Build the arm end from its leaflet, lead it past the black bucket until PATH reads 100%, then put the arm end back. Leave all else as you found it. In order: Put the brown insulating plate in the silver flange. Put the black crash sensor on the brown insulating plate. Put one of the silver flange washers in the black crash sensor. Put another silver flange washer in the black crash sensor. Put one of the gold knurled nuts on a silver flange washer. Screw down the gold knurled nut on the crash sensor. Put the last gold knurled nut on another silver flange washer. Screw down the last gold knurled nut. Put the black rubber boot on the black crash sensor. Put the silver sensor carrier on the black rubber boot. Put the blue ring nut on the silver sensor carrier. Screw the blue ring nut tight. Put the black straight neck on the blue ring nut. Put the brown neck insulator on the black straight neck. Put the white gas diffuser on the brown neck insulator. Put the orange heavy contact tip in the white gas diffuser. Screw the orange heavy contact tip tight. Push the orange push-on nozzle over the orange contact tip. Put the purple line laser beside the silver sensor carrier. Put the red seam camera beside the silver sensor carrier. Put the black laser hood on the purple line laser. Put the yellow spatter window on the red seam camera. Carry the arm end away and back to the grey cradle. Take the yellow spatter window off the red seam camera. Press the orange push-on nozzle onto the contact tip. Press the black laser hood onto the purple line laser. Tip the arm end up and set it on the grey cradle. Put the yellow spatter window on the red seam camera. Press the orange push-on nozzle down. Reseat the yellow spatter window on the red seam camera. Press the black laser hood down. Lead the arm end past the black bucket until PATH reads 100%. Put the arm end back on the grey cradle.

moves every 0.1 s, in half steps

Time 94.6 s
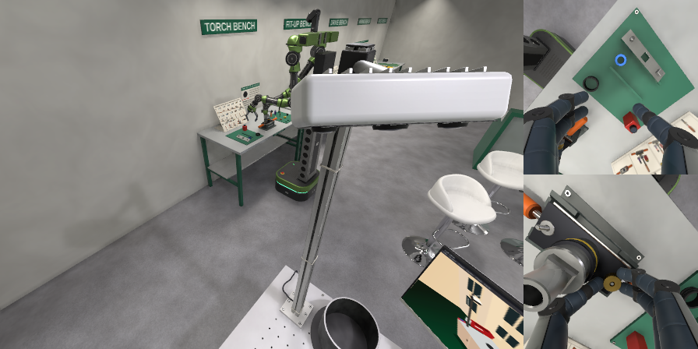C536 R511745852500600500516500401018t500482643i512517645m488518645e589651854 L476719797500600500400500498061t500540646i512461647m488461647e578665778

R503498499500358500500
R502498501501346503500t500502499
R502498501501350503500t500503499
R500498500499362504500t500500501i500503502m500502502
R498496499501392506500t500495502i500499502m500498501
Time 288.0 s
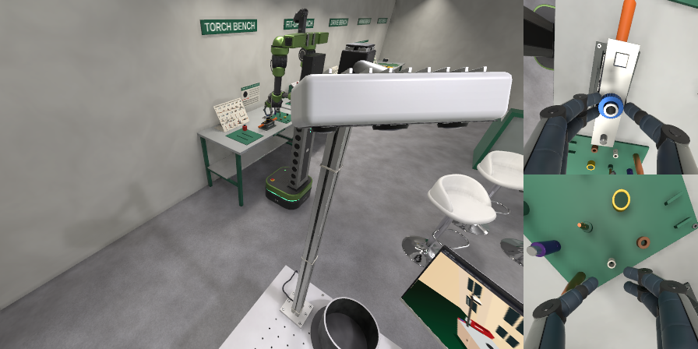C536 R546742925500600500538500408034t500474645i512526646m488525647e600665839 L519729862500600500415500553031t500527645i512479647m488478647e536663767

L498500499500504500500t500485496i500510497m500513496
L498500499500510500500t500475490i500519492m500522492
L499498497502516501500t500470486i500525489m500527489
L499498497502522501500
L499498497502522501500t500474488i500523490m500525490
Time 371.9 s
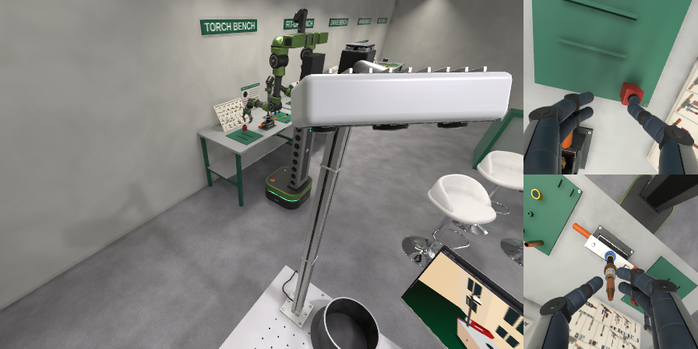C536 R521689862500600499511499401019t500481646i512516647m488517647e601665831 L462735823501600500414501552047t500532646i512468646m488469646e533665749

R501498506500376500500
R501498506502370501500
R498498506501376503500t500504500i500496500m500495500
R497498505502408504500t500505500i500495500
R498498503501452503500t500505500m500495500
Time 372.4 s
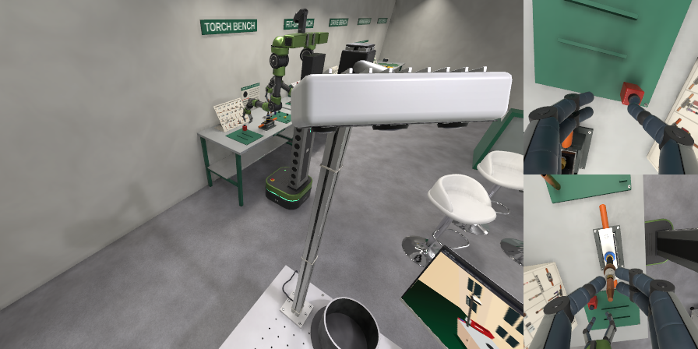C536 R521689863501600500577499436011t500485646i512513647m488514647e610665829 L462734824501600500414501552047t500532646i512468646m488469646e533665749

R501498498501514503500t500505500i500495500m500494500
R503498495499568502500t500505500i500495500m500495500
R505500493500604500500t500505500i500495500m500494500
R503498492500624500500t500500499i500495500m500500499
R503498492503630499500t500502499i500499500m500498499
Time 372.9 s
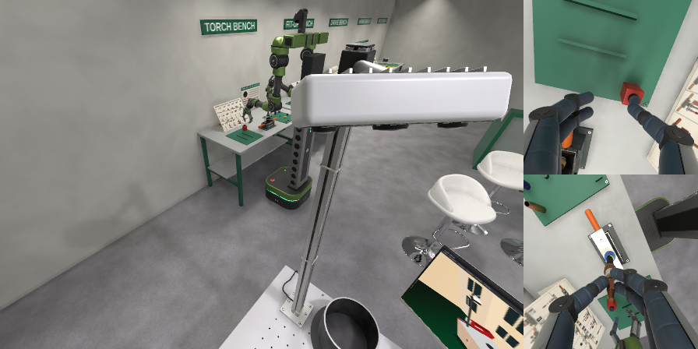C536 R521689863500600498539498408004t500488646i512507647m488510647e607665830 L462734824501600500414501552047t500532646i512468646m488469646e533665749

R503498492503626499500t500504498i500499499m500497498
R502498494503594499500t500502500i500501500m500498500
R501496496503558499500t500500501i500502500m500500501
Rt500498501i500504501m500502501
Rt500497500i500505500m500503500
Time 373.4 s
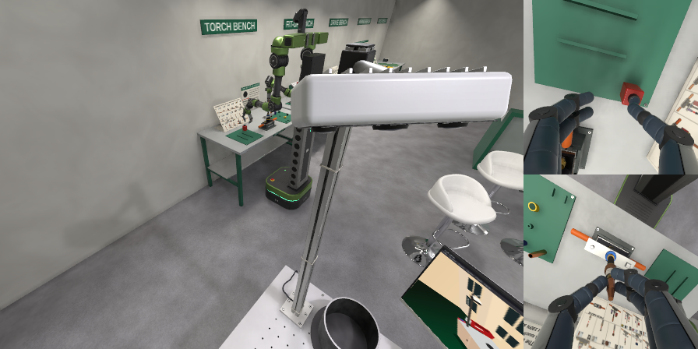C536 R521689862500600500490500401006t500487647i512509647m488512648e599665832 L462734824501600500414501552047t500532646i512468646m488469646e533665749

Rt500496499i500506500m500504499
Rt500492499i500510500m500509499
Ri500508500m500507499
Rt500496500
hold
hold
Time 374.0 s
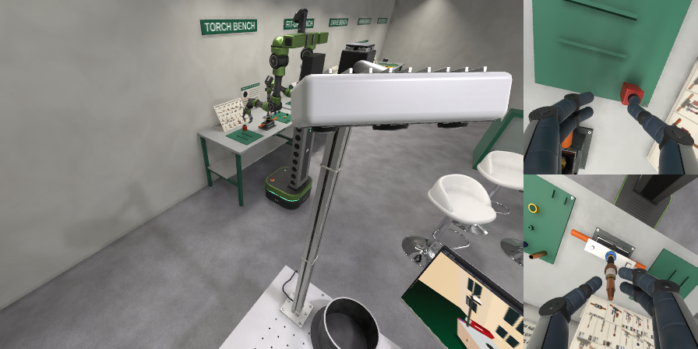C536 R521689862500600500489500401023t500479646i512519647m488520647e598665832 L462734824501600500414501552047t500532646i512468646m488469646e533665749

hold
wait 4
R502500501499450502500t500503499i500499500m500499500
R502502504499402502500t500508497i500495498m500495498
R503502507499360502500t500503499i500498500m500498500
R502500508501348503500t500507498i500495499m500494499
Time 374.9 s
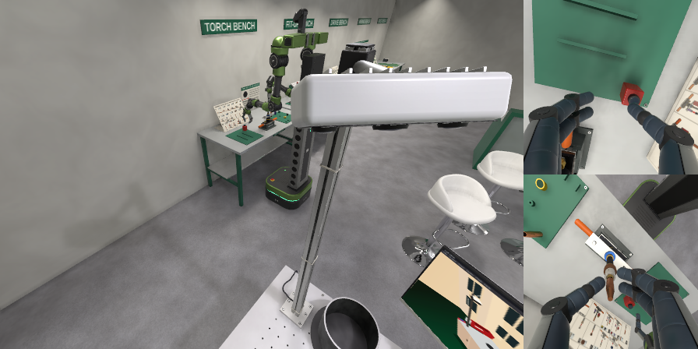C536 R521690862501600499526498403015t500484644i512517646m488517646e604665831 L462735824501600500414501552047t500532646i512468646m488469646e533665749

R500496507502366504500t500498501i500500501m500500501
R498496506502396504500t500502500i500498500m500498500
R498496503502436504500t500506498i500495498m500496498
R497498501501474503500t500513495i500490497m500490497
R502500497502536501500t500513494i500490496m500490496
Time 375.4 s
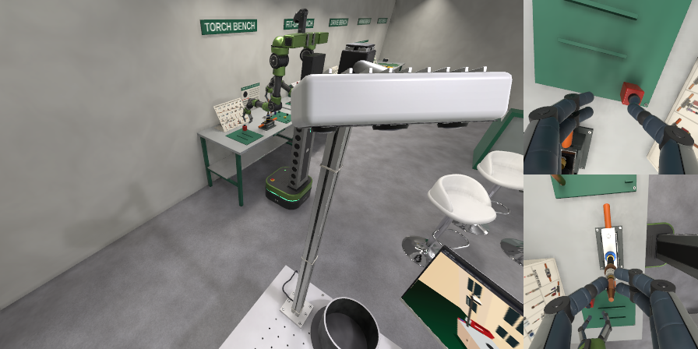C536 R521689864500600500579500439005t500489643i512511645m488512645e611665829 L462734824501600500414501552047t500532646i512468646m488469646e533665749

R505500493500592500500i500492498m500492498
R507498490500634500500t500507497i500496499
R504498491502652501500t500508497m500491497
R501498491502636501500i500499500
R497498493503606499500t500509497i500498500m500491497
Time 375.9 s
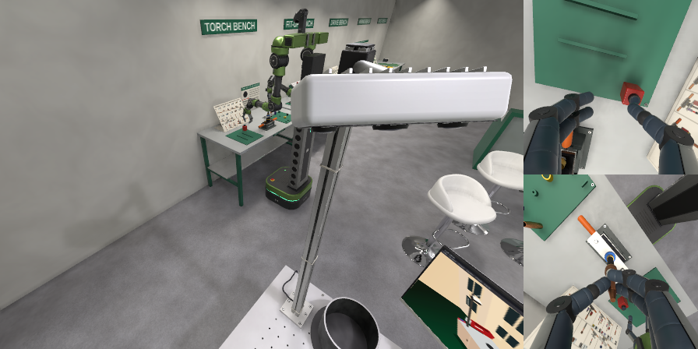C536 R522690863500600499519499402000t500491642i512504643m488511645e604665831 L462734824501600500414500552047t500532646i512468646m488469646e533665749

R499498494503568499500
Rt500507498m500493498
Rt500502499i500501500m500498499
R501498498500498500500t500499500i500502500m500501500
R500500500500452500500t500498499i500503500m500502500
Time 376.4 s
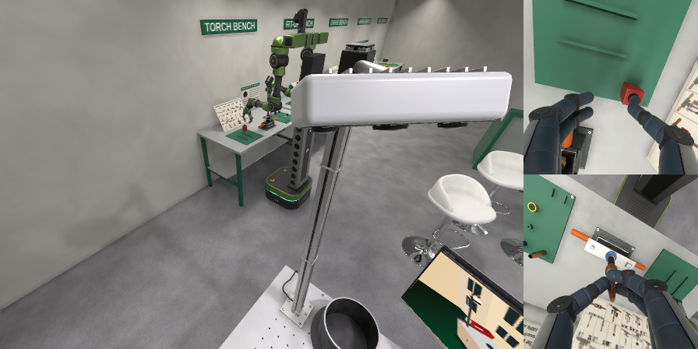C536 R521689862500600500490500400000t500490643i512504643m488512645e599665832 L462734824501600500414501552047t500532646i512468646m488469646e533665749

R501500503500404500500t500498499i500503500m500503500
R499500504500364500500m500502500
R498498506502350501500i500502500m500500499
R497496505502368504500m500499500
R497496505502398504500t500494503i500503504m500499502
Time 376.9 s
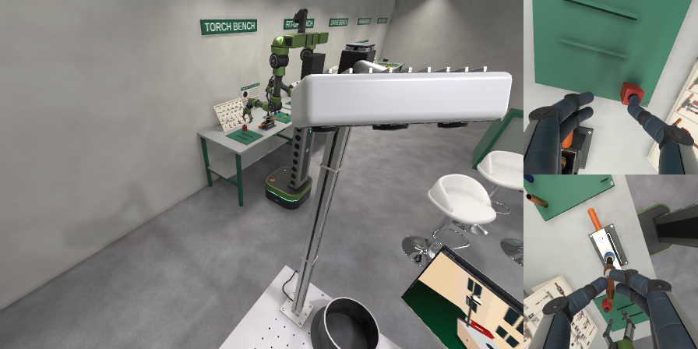C536 R521690863501600499561498421005t500488643i512507643m488513645e609665830 L462734824501600500414501552047t500532646i512468646m488469646e533665749

R497496501502436504500t500494503
R500498500501474503500m500498501
R502500497500534500500i500497501m500495500
R506500495500592500500i500495500m500495500
R506500492500636500500i500495500m500495500
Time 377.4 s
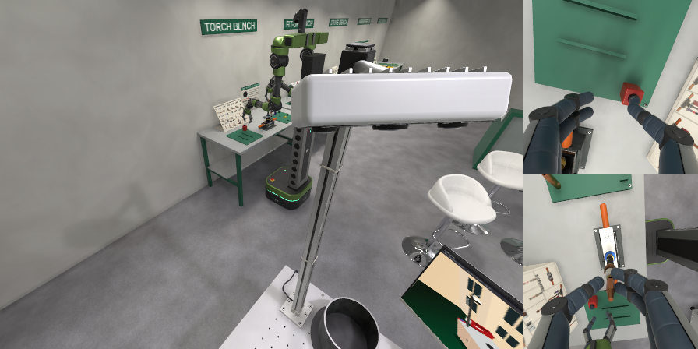C536 R521690863501600499569499428010t500482646i512508647m488510647e610665830 L462734823501600500414501552047t500532646i512468646m488469646e533665749

R503498492502652501500t500502499i500499499m500499499
R501496496502636501500t500507498i500497498m500496498
R499496497503606499500t500512495i500493496m500492496
R499496497503566499500t500515494i500490495m500488495
R501498498501536498500t500511495i500492496m500489495
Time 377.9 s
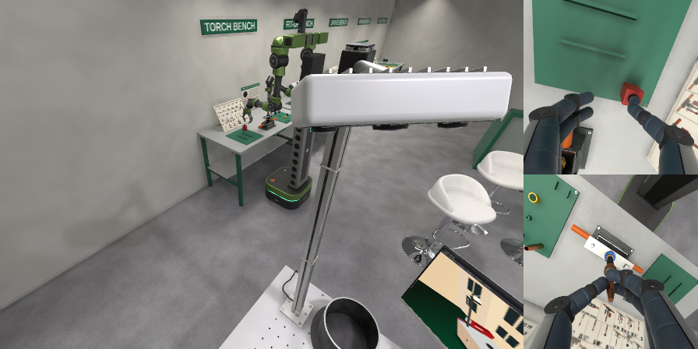C536 R521690862500600499496499400000t500489643i512500643m488509646e600665832 L462735823501600500414501552047t500532646i512468646m488469646e533665749

Rt500505498i500500499m500494497
R503496499500498500500t500498501i500511503m500502499
R502498501500452500500t500493503i500517504m500507501
R502498504500404500500t500492502i500516503m500508500
R501500506500364500500t500493502
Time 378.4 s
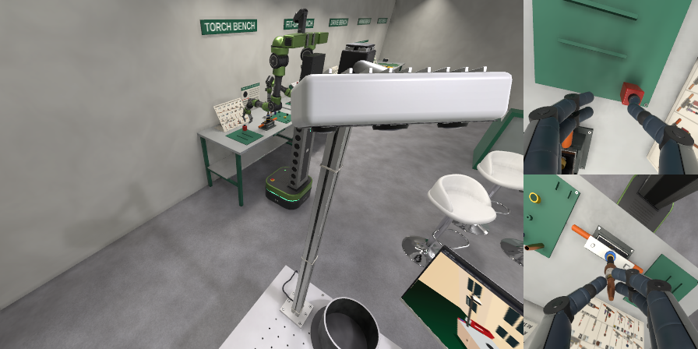C536 R521690862500600499508499400012t500484645i512512646m488514647e602665831 L462735823501600500414501552047t500532646i512468646m488469646e533665749

R500498507502348501500t500497501m500503500
R498496506502366504500
R497496505504396505500t500504500i500496500m500496500
R498498503501436506500t500506499
R498498499501476503500m500495500
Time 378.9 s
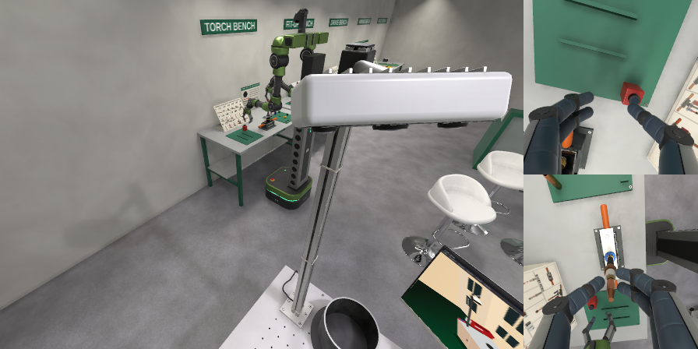C536 R521689864501600500577499436013t500484646i512514646m488515646e611665829 L462734824501600500414500552047t500532646i512468646m488469646e533665749

R502500497499536502500t500505500i500496500m500495500
R505500493500592500500t500504500i500496500m500495500
R506500492500634500500t500504500i500496500m500495500
R503498492502650501500t500499500i500496500m500495500
R502496494503634499500i500496500m500500499
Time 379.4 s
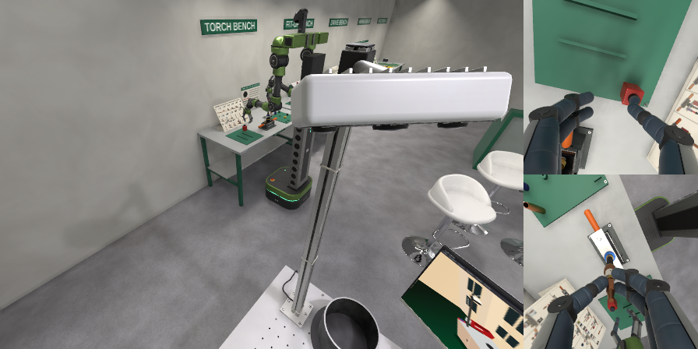C536 R521690863500600498536498407005t500488646i512509646m488510647e606665831 L462734824501600500414501552047t500532646i512468646m488469646e533665749

R501496496503606499500i500496500m500501499
R501496496503566499500t500504499i500499500m500496499
Rt500507497i500498498m500493498
R501498498t500503498i500502499m500496499
Rt500496499i500509500m500504499
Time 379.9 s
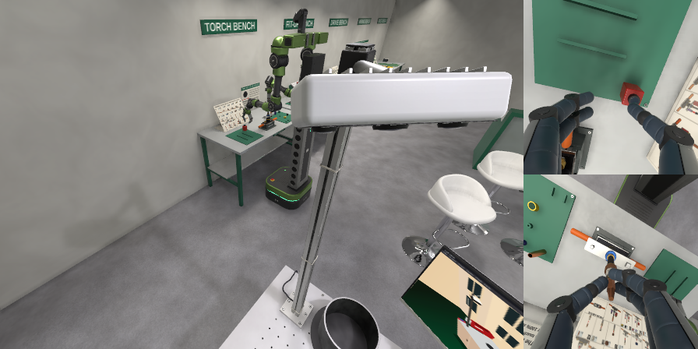C536 R521689862500600500490500401002t500488645i512505645m488510647e599665832 L462735824501600500414501552047t500532646i512468646m488469646e533665749

Rt500492500i500513501m500509499
Rt500491501i500512502m500509500
Rt500494501i500507501
Rm500503500
Rm500501500
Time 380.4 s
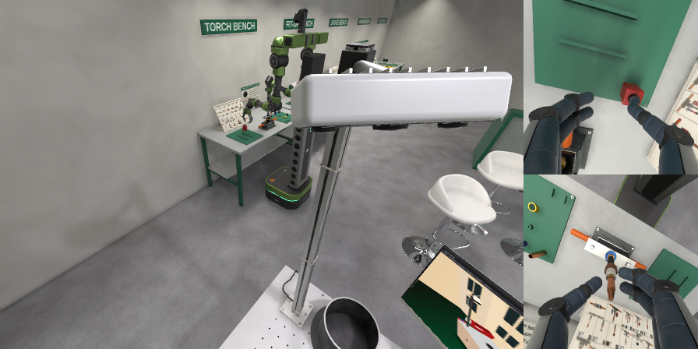C536 R521689862500600500490500401023t500479646i512519647m488520647e599665832 L462734824501600500414501552047t500532646i512468646m488469646e533665749

hold
hold
R504500501500452500500t500502500i500498500m500499500
R503500502498404499500t500507498i500494499m500495499
R504500505500360500500t500502499i500498499m500498499
R500498507501348503500t500508497i500494498m500494498
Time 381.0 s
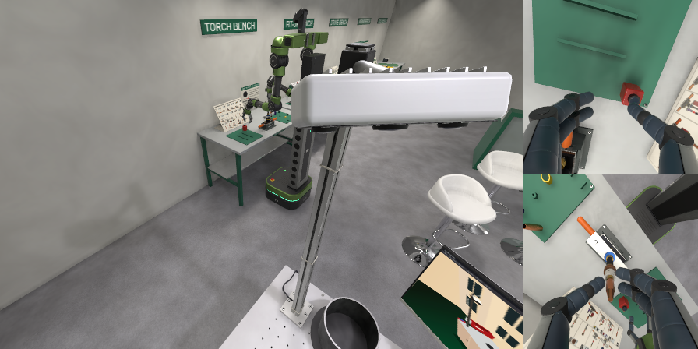C536 R521690863502600499536498407016t500483644i512516646m488517646e604665831 L462734823501600500414501552047t500532646i512468646m488469646e533665749

R500496507502366504500t500498501i500501500m500500501
R498496506502398504500t500501501i500498501m500498501
R498498503502436504500t500501502i500498501m500498501
R497498501501476503500i500496501m500496501
R502500497499536502500t500504500i500495500m500495500
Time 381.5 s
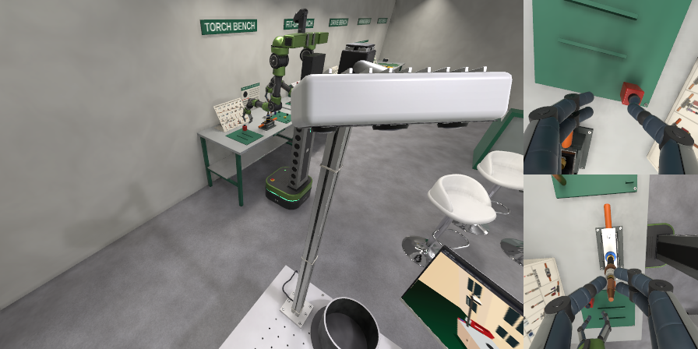C536 R521689864500600500579500438010t500486645i512512647m488513647e611665829 L462734824501600500414501552047t500532646i512468646m488469646e533665749

R506500495500592500500t500505500i500495500m500495500
R506500492500634500500t500505500i500495500m500494500
R503498492502650501500t500499500i500495500m500495500
R500496493502634501500t500503499i500498499m500498499
R499496494503606499500t500509495i500495497m500494496
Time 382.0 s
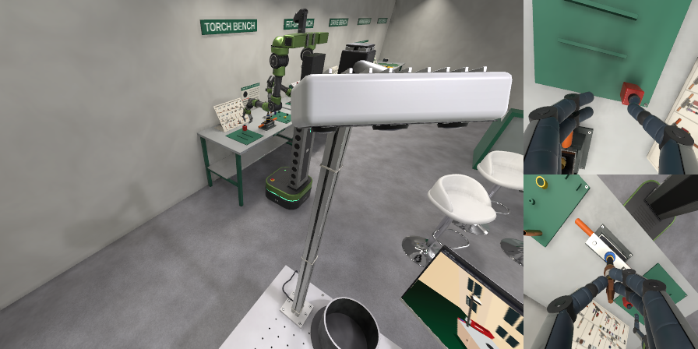C536 R522690862500600499511499401003t500488646i512506646m488510648e604665831 L462734824501600500414501552047t500532646i512468646m488469646e533665749

R499496497503566499500t500516493i500492495m500489494
R499498497501536498500t500512495i500493497m500490496
Rt500502499i500500501m500496499
R501496498500498500500t500496501i500506503m500501501
R500496500500452500500t500495501i500507502m500502500
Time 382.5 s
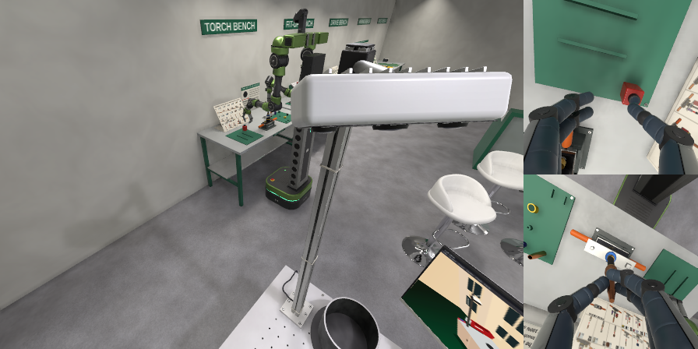C536 R521689862500600499490499400002t500489645i512504645m488512648e599665832 L462734824501600500414501552047t500532646i512468646m488469646e533665749

R501498503500404500500t500494501i500507501m500503500
R501500506500362500500t500494501i500507501m500504500
R500498507501348503500t500495500i500509501m500506500
R498496506502366504500m500504500
R497496505501396506500t500506499i500496500m500493499
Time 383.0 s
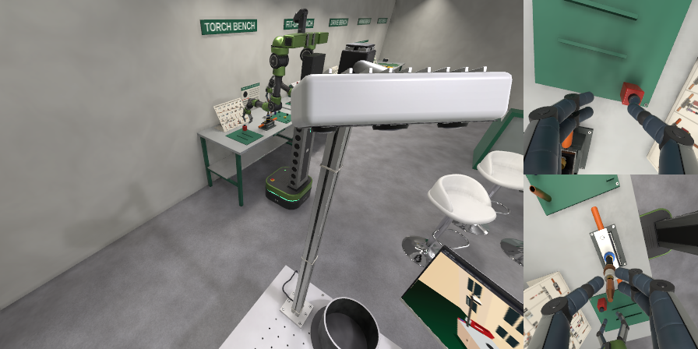C536 R521689863501600499566498425017t500482646i512515647m488517647e609665830 L462734824501600500414501552047t500532646i512468646m488469646e533665749

R499498502502436504500t500505500i500495500m500493499
R500498500501476503500t500505500m500493499
R502500497502536501500t500505500i500495500m500494500
R506500495500592500500t500505500i500495500m500499500
R506500492500634500500t500501500i500495500
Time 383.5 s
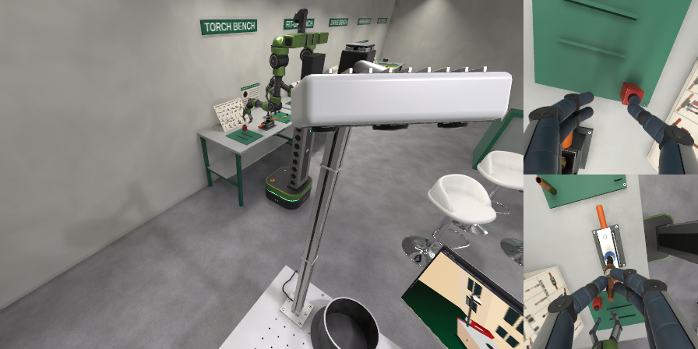C536 R521689863501600499562499421003t500488646i512507647m488510647e610665830 L462734824501600500414501552047t500532646i512468646m488469646e533665749

R503498492500650500500t500506497i500497498m500495497
R500498493502634501500t500512494i500494496m500490495
R499496494503606499500t500516492i500491495m500486494
R498496496503568499500t500513493i500493496
Rt500509496i500496498m500489496
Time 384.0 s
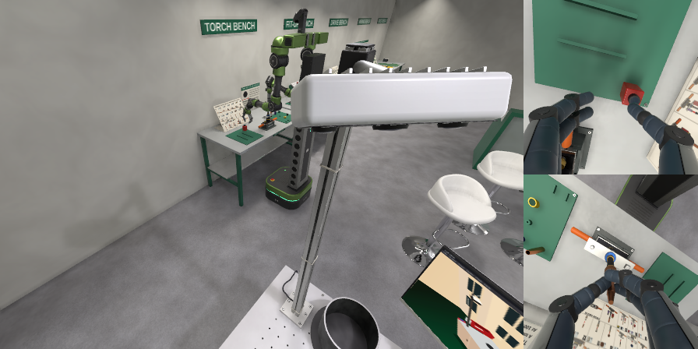C536 R521690862500600499493499400000t500492644i512500643m488510647e600665832 L462734824501600500414501552047t500532646i512468646m488469646e533665749

Rt500502499i500501500m500496499
R501496498500496500500t500498501i500503501m500501500
R502496501500452500500t500497500i500504501m500502500
R501498503500404500500t500496500i500505501m500503500
R501500506500364500500t500496500i500506501m500505500
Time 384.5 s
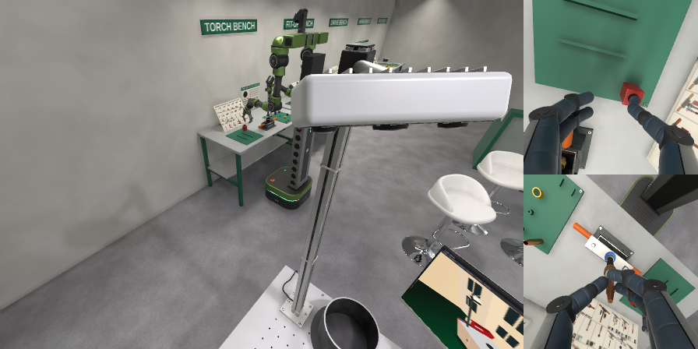C536 R521689862501600499516499401004t500487645i512505644m488513647e602665831 L462734823501600500414501552047t500532646i512468646m488469646e533665749

R498498506501348503500t500493501i500510502m500505500
R498498506502366504500t500493501i500510502
R497496505502396504500t500502501i500499502m500494500
R498498503502436504500i500497501m500494500
R500498500501476503500t500505500
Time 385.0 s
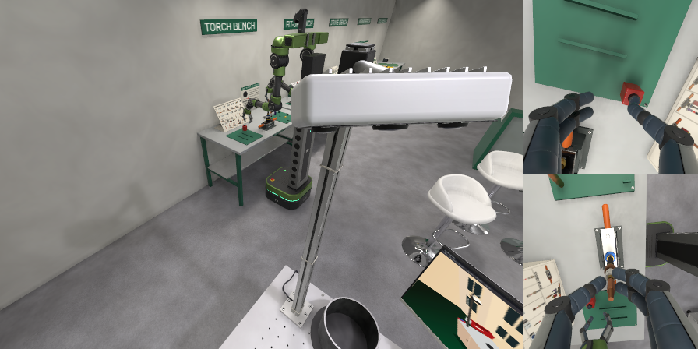C536 R521689864501600500578499438008t500486646i512510647m488512647e611665829 L462734824501600500414501552047t500532646i512468646m488469646e533665749

R502500497499536502500t500506500i500494500m500494500
R506500495500592500500t500506500m500499500
R506500492500634500500t500501500i500498500m500498499
R503498492502650501500t500506497i500497498m500494497
R500498493503634499500t500511494i500493496m500489495
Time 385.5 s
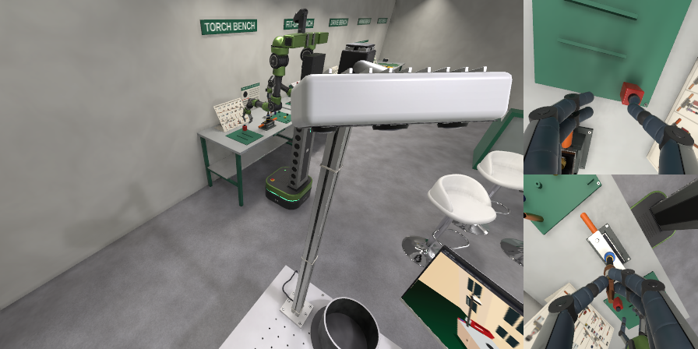C536 R521690863500600498527498404001t500489646i512504646m488510647e606665831 L462734824501600500414501552047t500532646i512468646m488469646e533665749

R499496494503606499500t500516491i500490494m500487494
R499496494503568499500
Rt500510495i500496498m500489496
Rt500503499i500500501m500496499
Rt500498501i500503502m500501500
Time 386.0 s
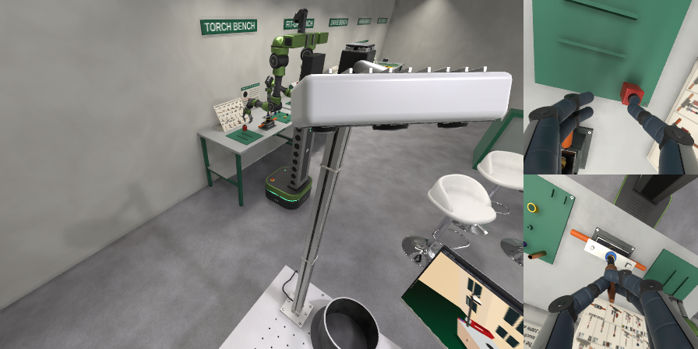C536 R521690862500600500489500401000t500490645i512500644m488510647e599665832 L462734824501600500414501552047t500532646i512468646m488469646e533665749

R501496498t500497501i500504501m500502500
Rt500496500i500505500m500503499
Rt500496499i500506500m500504499
Rt500491500i500514502m500508500
Rt500493500i500514502
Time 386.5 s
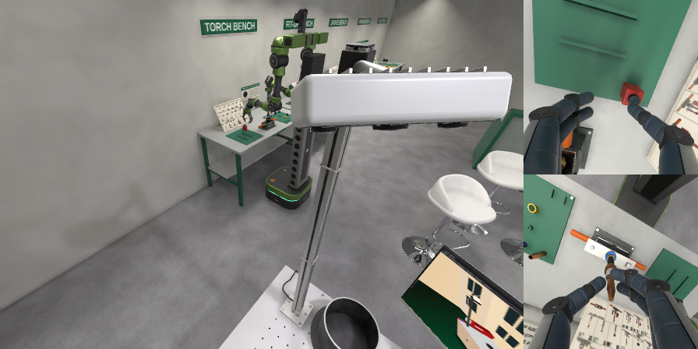C536 R521689862500600500489500401014t500483645i512510645m488516647e599665832 L462735823501600500414501552047t500532646i512468646m488469646e533665749

Rt500495501
Ri500506501m500502500
hold
hold
R502498501500450500500t500502499i500499499m500498499
R502498504500402500500t500507497i500495498m500494498
